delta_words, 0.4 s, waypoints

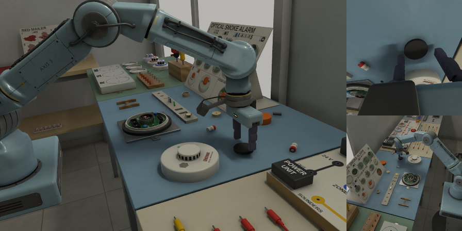R 138 350 678, 0 100 0, 33 0 -95, 58. Base. Camera 384, -4 38 92, 100 9 0

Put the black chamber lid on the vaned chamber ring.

R down 18 near 1 tipaway 0 B500500500
